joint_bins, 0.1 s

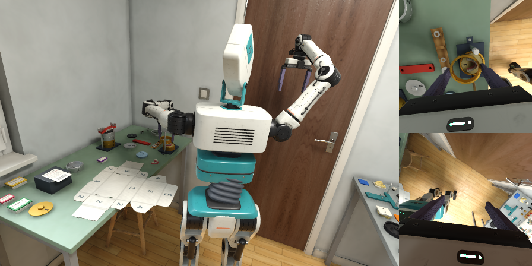R joints 0 146 20 73 -35 115 -172, 331 -385 1358, 0 0 -100, 0 -100 0, 128. L joints 86 36 -96 55 91 -81 -1, 598 337 885, 0 1 -100, -34 -94 -1, 91. Torso joints 387. Base. Camera -926 209 1566, 92 -7 -38, -4 -100 9

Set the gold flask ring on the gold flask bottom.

128 128 128 128 128 128 128 255 128 128 128 134 127 128 134 170 128 128 128 128
